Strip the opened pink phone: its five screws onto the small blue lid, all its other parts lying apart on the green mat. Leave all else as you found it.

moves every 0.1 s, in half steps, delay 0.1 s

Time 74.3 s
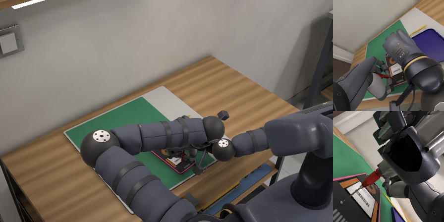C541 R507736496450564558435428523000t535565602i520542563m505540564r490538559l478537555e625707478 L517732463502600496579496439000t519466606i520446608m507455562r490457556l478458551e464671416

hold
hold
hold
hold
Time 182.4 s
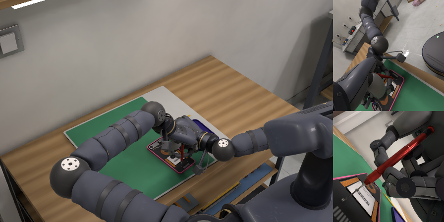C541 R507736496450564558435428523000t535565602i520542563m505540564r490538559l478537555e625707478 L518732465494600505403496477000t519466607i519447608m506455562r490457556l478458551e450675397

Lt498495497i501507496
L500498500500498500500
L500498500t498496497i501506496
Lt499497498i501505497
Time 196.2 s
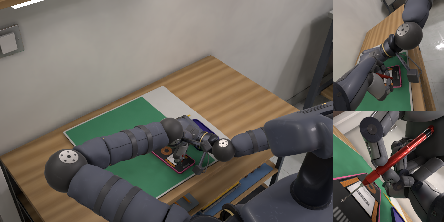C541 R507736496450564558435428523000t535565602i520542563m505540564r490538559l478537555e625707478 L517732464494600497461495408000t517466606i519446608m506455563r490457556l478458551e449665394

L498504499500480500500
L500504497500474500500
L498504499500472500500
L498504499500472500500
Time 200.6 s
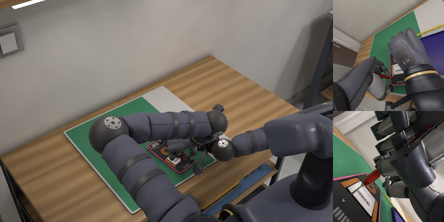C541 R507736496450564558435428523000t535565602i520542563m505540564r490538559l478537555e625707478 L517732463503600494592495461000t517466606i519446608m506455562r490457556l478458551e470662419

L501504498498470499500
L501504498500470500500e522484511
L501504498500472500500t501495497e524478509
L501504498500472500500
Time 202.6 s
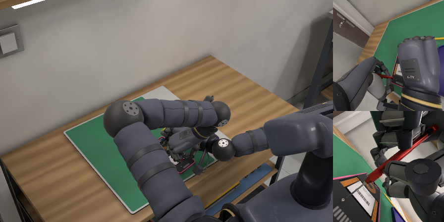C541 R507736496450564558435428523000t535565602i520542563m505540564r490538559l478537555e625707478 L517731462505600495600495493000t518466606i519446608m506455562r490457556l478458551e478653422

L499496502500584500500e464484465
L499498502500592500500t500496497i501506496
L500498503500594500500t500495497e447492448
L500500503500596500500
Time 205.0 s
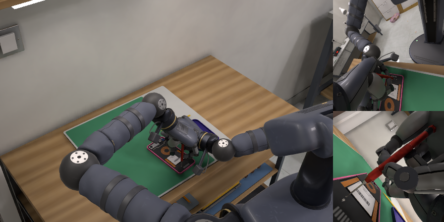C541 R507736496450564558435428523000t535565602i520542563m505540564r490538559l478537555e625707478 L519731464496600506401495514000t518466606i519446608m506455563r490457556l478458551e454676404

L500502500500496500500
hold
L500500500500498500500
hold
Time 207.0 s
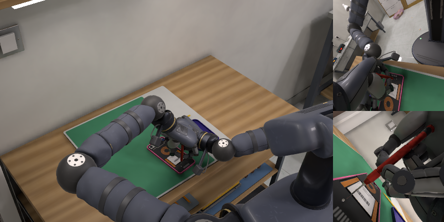C541 R507736496450564558435428523000t535565602i520542563m505540564r490538559l478537555e625707478 L518731465496600508400496508000t517466607i519446608m506455563r490457556l478458551e452676401

hold
hold
hold
hold
L501500498500498500500
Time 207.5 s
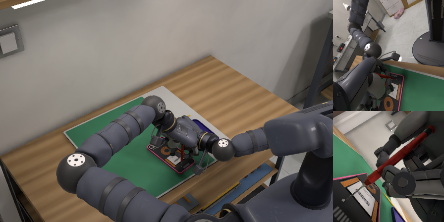C541 R507736496450564558435428523000t535565602i520542563m505540564r490538559l478537555e625707478 L519732465496600508400496507000t517466607i519446608m506455563r490457556l478458551e452676402

hold
L500500500500498500500
L500498500
L498498499500498500500
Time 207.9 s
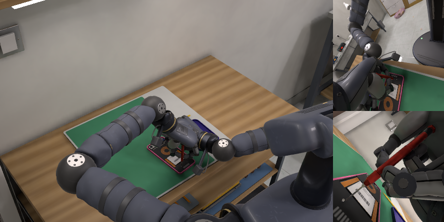C541 R507736496450564558435428523000t535565602i520542563m505540564r490538559l478537555e625707478 L519732465496600508400496505000t517466607i519446608m506455563r490457556l478458551e452676401

hold
L500500500
hold
hold
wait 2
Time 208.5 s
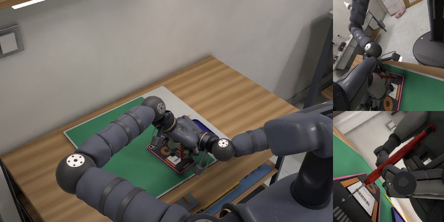C541 R507736496450564558435428523000t535565602i520542563m505540564r490538559l478537555e625707478 L519731464496600508400496505000t517466607i519446608m506455563r490457556l478458551e452676401

L501500498500498500500
hold
L500500500497498500500
hold
hold
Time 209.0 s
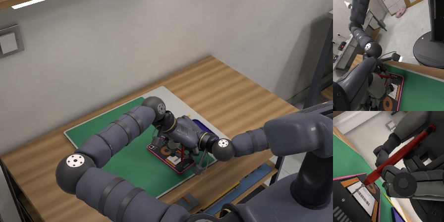C541 R507736496450564558435428523000t535565602i520542563m505540564r490538559l478537555e625707478 L519732464496600507400496504000t517466607i519446608m506455563r490457556l478458551e452676401

hold
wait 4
L500498500500498500500
hold
hold
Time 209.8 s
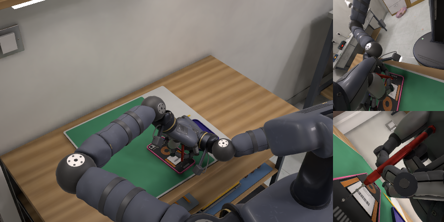C541 R507736496450564558435428523000t535565602i520542563m505540564r490538559l478537555e625707478 L519731464496600506400496503000t517466607i519446608m506455563r490457556l478458551e452676401

L498500499500498500500
hold
hold
L500500500
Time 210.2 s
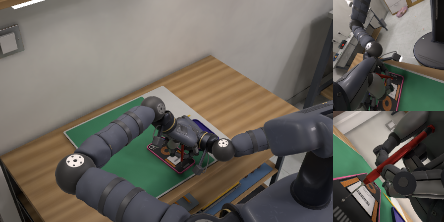C541 R507736496450564558435428523000t535565602i520542563m505540564r490538559l478537555e625707478 L518732464496600506400496502000t517466607i519446608m506455563r490457556l478458551e452676401

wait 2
L500502500500498500500
L500504500500496500500
L500504500500494500500
L500504500500490500500
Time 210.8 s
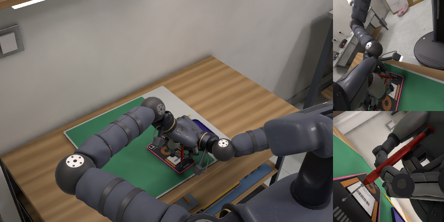C541 R507736496450564558435428523000t535565602i520542563m505540564r490538559l478537555e625707478 L519732464496600506400496500000t517466607i519446608m506455563r490457556l478458551e452676401

L500504500500486500500m500500501
L498504499500484500500t500496497i501506496
L498504499499480502500t500495497i501507496
L500504500499476502500i501506496
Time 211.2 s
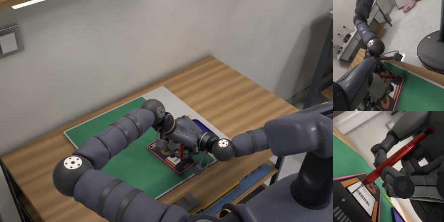C541 R507736496450564558435428523000t535565602i520542563m505540564r490538559l478537555e625707478 L518732464495600506401496489000t517466606i519446608m506455563r490457556l478458551e451676399

L500504500500474500500e493488486
L498504499500472500500
L498504499500472500500
L498504499500472500500
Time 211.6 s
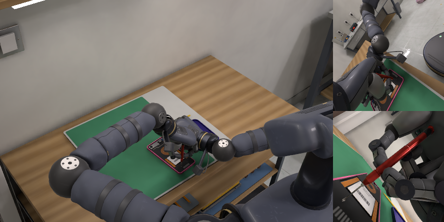C541 R507736496450564558435428523000t535565602i520542563m505540564r490538559l478537555e625707478 L518732465493600505405495469000t517466606i519446608m506455563r490457556l478458551e449673396

L498504499500470500500
L498504499498470499500
L498504499498472499500e496480489
L498504499500472500500
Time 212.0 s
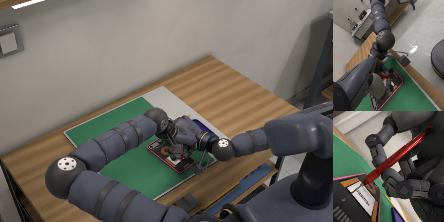C541 R507736496450564558435428523000t535565602i520542563m505540564r490538559l478537555e625707478 L518732465493600503414496450000t517466606i519446608m506455563r490457556l478458551e448671394

L500504500500470500500
L500504500500470500500
L498504499500470500500
L498504499500472500500
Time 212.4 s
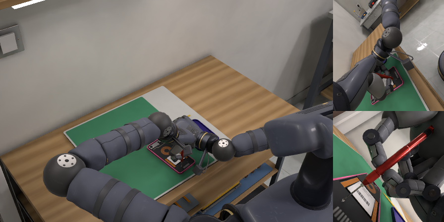C541 R507736496450564558435428523000t535565602i520542563m505540564r490538559l478537555e625707478 L518732464493600502427496432000t517466606i519446608m506455563r490457556l478458551e448667393

L498504499500472500500
L498504499500472500500
L500504500500478500500
L500504500500484500500
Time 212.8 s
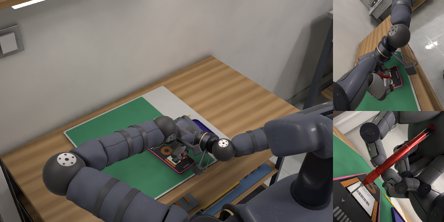C541 R507736496450564558435428523000t535565602i520542563m505540564r490538559l478537555e625707478 L517732464493600500442496419000t517466606i519446607m506455563r490457556l478458551e448666392

hold
hold
hold
hold
L500504500499494502500
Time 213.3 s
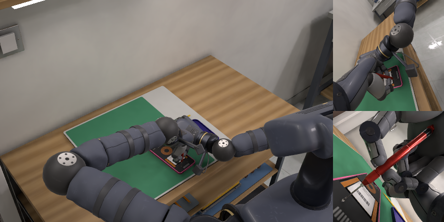C541 R507736496450564558435428523000t535565602i520542563m505540564r490538559l478537555e625707478 L517732464493600500446496416000t517466606i519446607m506455563r490457556l478458551e448666392

L500504500499486502500
L498504499500480500500
L498504499500474500500e502492504
L498504499498470499500
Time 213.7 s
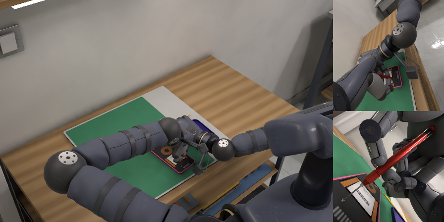C541 R507736496450564558435428523000t535565602i520542563m505540564r490538559l478537555e625707478 L517732464492600499454496411000t517466606i519446607m506455563r490457556l478458551e449665393

L500504500500470500500
L500504500500470500500
L498504499500470500500
L498504499500472500500
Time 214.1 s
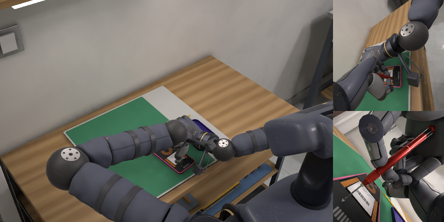C541 R507736496450564558435428523000t535565602i520542563m505540564r490538559l478537555e625707478 L517732464493600498474496403000t517466606i519446607m506455563r490457556l478458551e450665395

L500504500499472502500
L500504500499470502500
L498504499500470500500
L500504497500470500500
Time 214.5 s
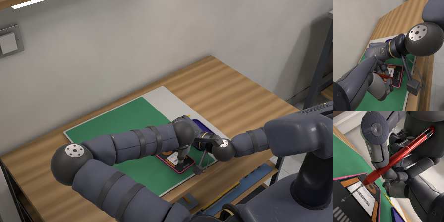C541 R507736496450564558435428523000t535565602i520542563m505540564r490538559l478537555e625707478 L517732464494600496496496400000t517466606i519446607m506455563r490457556l478458551e452665399

L498504499500470500500e516492521
L500504500500470500500
L501504498499470502500
L501504498499472502500
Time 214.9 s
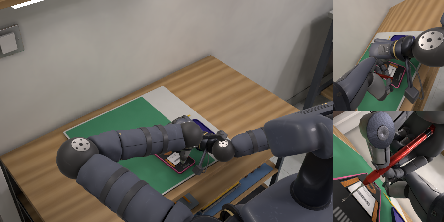C541 R507736496450564558435428523000t535565602i520542563m505540564r490538559l478537555e625708478 L517732464495600495518496402000t517466606i519446607m506455563r490457556l478458551e455664402

L500504500500472500500
L498504499500470500500
L498504499498470499500
L500504500498470499500
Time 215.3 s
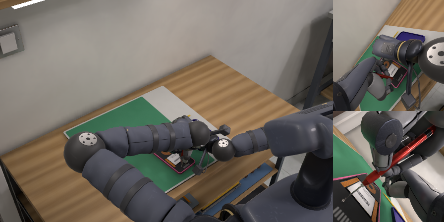C541 R507736496450564558435428523000t535565602i520542563m505540564r490538559l478537555e625707478 L517732464496600494539496408000t517466606i519446607m506455563r490457556l478458551e458664407

L501504498499470502500
L501504498499470502500
L501504498500470500500e519496521
L500504497500472500500
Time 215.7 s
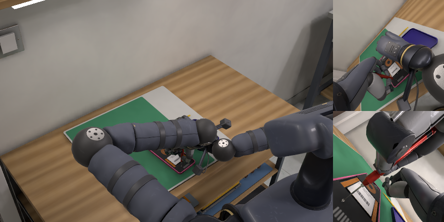C541 R507736496450564558435428523000t535565602i520542563m505540564r490538559l478537555e625707478 L517732463498600493558495419000t517466606i519446607m506455563r490457556l478458551e461664411

L500504497500472500500
L500504500500470500500
L500504500499470502500
L501504498499470502500
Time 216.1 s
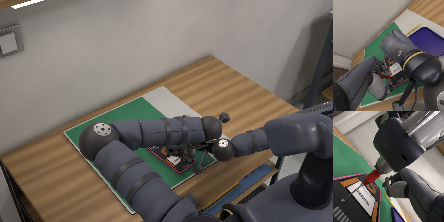C541 R507736496450564558435428523000t535565602i520542563m505540564r490538559l478537555e625707478 L517732463500600493574496433000t517466606i519446607m506455563r490457556l478458551e465664415

L501504498500470500500
L501504498498470499500e521486515
L500504500498470499500t501495497i501506498m500500499e523474513
L501504498500472500500
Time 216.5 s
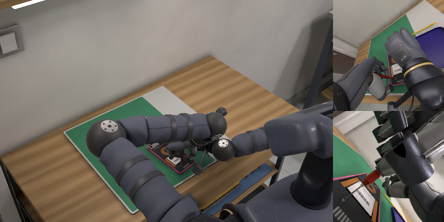C541 R507736496450564558435428523000t535565602i520542563m505540564r490538559l478537555e625707478 L517732463501600493587495451000t517466606i519446607m506455563r490457556l478458551e469664418

L501504498499470502500e524484515
L501504498499470502500e525474513
L501504498500470500500e525472510
L501504498500470500500e524476509
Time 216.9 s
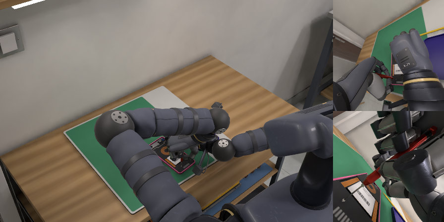C541 R507736496450564558435428523000t535565602i520542563m505540564r490538559l478537555e625707478 L517732463502600493596496471000t517466606i519446608m506455563r490457556l478458551e474659421

L500504500500470500500
L500504500498472499500e515498510
L500504500498472499500e516492508
L501504498500478500500e518488507
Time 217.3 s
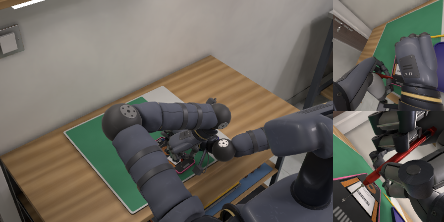C541 R507736496450564558435428523000t535565602i520542563m505540564r490538559l478537555e625707478 L517732462504600494600495492000t517466606i519446608m506455562r490457556l478458551e478656423

L501504498500486500500e515488504
L500504500500492500500
hold
hold
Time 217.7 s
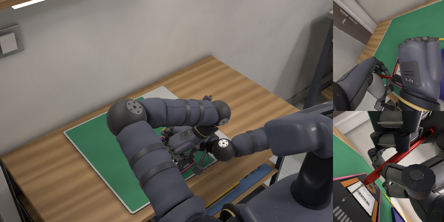C541 R507736496450564558435428523000t535565602i520542563m505540564r490538559l478537555e625707478 L517732462505600495600495504000t517466606i519446608m506455562r490457556l478458551e480653424

hold
L500500500
L500496500500502500500
L500494500500514500500
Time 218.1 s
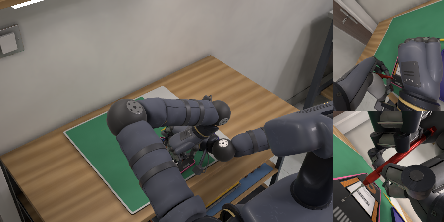C541 R507736496450564558435428523000t535565602i520542563m505540564r490538559l478537555e625707478 L517732462505600495600495505000t517466606i519446608m506455562r490457556l478458551e480653424

L500494500500530500500t500497498i501505497
L500494500500552500500
L499496502500570500500m500500501e475480474
L497496503500582500500
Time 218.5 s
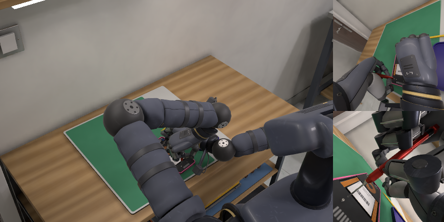C541 R507736496450564558435428523000t535565602i520542563m505540564r490538559l478537555e625707478 L517731463504600493598495482000t517466606i519446608m506455562r490457556l478458551e478652422

L497496503500592500500i501506496
L500498503501596498500t500496497e442498447
L500500503501596498500t501495497i502507496
L500500503500596500500e442504439
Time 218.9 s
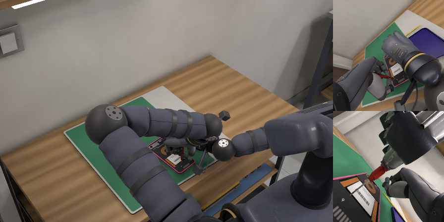C541 R507736496450564558435428523000t535565602i520542563m505540564r490538559l478537555e625707478 L517730463499600492566495425000t517466606i519446608m506455563r490457556l478458551e468649412

L502500501500596500500i501507496
L503498503500596500500t500495497m500500499e452510439
L502500501501594498500
L502500501501582498500e478496461
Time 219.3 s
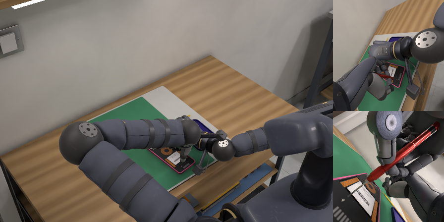C541 R507736496450564558435428523000t535565602i520542563m505540564r490538559l478537555e625707478 L517730464494600495499495400000t518466606i519446608m506455563r490457556l478458551e457651400

L502500501500570497500
L503498503498566499500
L502500504500564500500
L502500501501562498500e478564498
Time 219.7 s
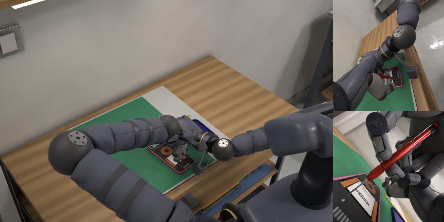C541 R507736496450564558435428523000t535565602i520542563m505540564r490538559l478537555e625707478 L517730464493600499445495417000t518466606i519446608m506454563r490457556l478458551e453651394

L503500500501564498500e471592497
L500500497500574500500e484596510
L501500498500586503500
L504500501500584500500
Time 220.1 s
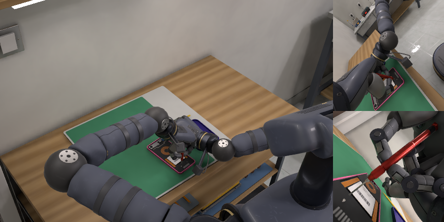C541 R506736496450564558435428523000t535565602i520542563m505540564r490538559l478537555e625707478 L518730464493600503412495453000t518466606i519446608m506454563r490457556l478458551e449667394

L506500499501574498500
L504502498500556500500
L501504498500540500500t500496498i501505497
L500504500t500497498
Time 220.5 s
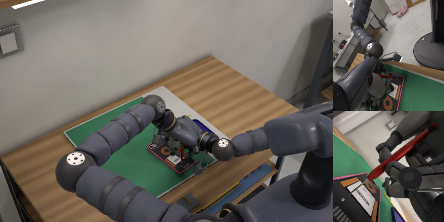C541 R507736496450564558435428523000t535565602i520542563m505540564r490538559l478537555e625707478 L519730464496600506400496506000t518466606i519446608m506454563r490457556l478458551e452675402

L500504500500502500500m500501500
L498502499500496503500
L498502499502494501500
L500500500500494500500
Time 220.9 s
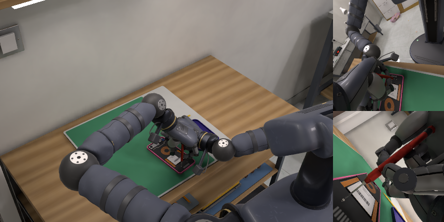C541 R507736496450564558435428523000t535565602i520542563m505540564r490538559l478537555e625707478 L519731464496600506401495513000t518466607i519446608m506455563r490457556l478458551e453676403

L500502500
L500500500500498500500
L500500500
hold
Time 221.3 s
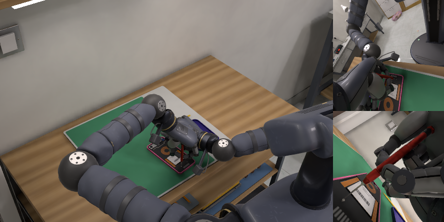C541 R507736496450564558435428523000t535565602i520542563m505540564r490538559l478537555e625707478 L519732464496600506401495510000t518466607i519446608m506455563r490457556l478458551e453676403

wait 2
L500500500500498500500
hold
L500500500500498500500
L502500501500498500500
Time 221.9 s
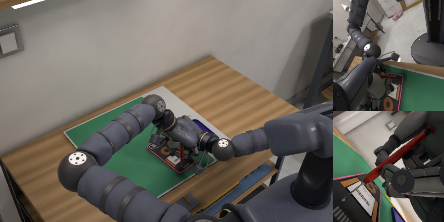C541 R507736496450564558435428523000t535565602i520542563m505540564r490538559l478537555e625707478 L518732464496600506400495509000t518466607i519446608m506455563r490457556l478458551e453676402

L500500503500498500500
hold
L500500500500498500500
hold
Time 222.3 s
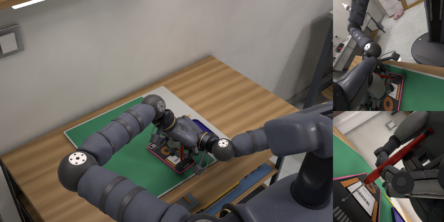C541 R507736496450564558435428523000t535565602i520542563m505540564r490538559l478537555e625707478 L518732465496600506400495508000t518466607i519446608m506455563r490457556l478458551e453676402

hold
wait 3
L500498500500498500500
hold
hold
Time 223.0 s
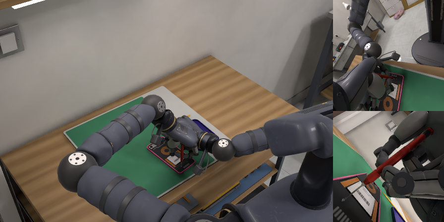C541 R507736496450564558435428523000t535565602i520542563m505540564r490538559l478537555e625707478 L518732465496600506400496506000t518466607i519446608m506455563r490457556l478458551e453676402

L501500498
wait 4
Lt499497498m500500501
L500500500500498500500e502490501
Le500494500
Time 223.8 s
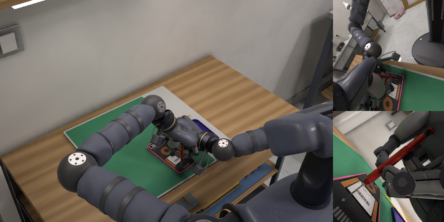C541 R507736496450564558435428523000t535565602i520542563m505540564r490538559l478537555e625707478 L519732465496600506400496506000t518466607i519446608m506455563r490457556l478458551e453676402

hold
L501500498500498500500
hold
hold
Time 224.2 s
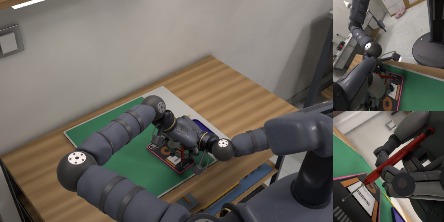C541 R507736496450564558435428523000t535565602i520542563m505540564r490538559l478537555e625707478 L519732465496600506400495504000t517466607i519446608m506455563r490457556l478458551e453675402

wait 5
L498500499500498500500
hold
L500498500
hold
